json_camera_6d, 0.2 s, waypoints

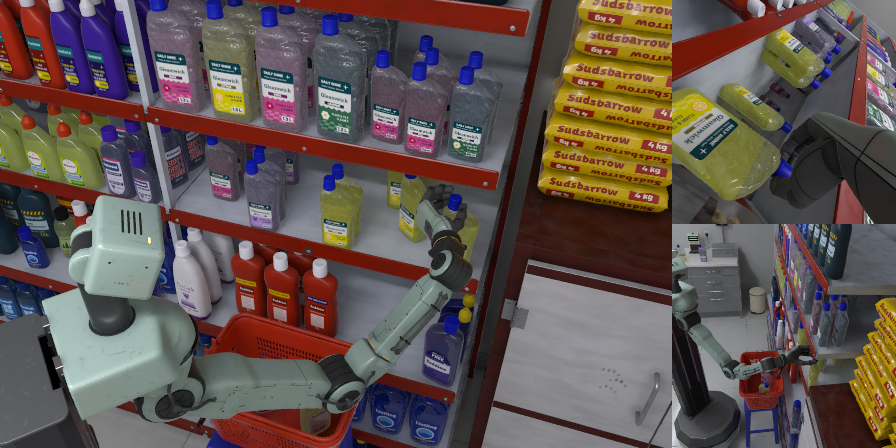R 285 -47 1572, 62 -48 62, -78 -39 48, 25, tips 21 36 148, 27 80 150, 6 79 149, -16 75 145. Base. Camera 2247, 0 -77 -64
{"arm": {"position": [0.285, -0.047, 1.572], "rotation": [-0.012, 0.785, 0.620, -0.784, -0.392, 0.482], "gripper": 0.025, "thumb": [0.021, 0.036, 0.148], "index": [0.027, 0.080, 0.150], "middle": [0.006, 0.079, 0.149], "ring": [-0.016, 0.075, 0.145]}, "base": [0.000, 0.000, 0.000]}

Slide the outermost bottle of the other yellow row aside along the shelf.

{"arm": {"position": [0.283, -0.041, 1.577], "rotation": [-0.013, 0.785, 0.620, -0.779, -0.397, 0.486], "gripper": 0.010, "thumb": [0.020, 0.052, 0.143], "index": [0.027, 0.068, 0.146], "middle": [0.006, 0.075, 0.147], "ring": [-0.016, 0.075, 0.146]}, "base": [0.000, 0.000, 0.000]}
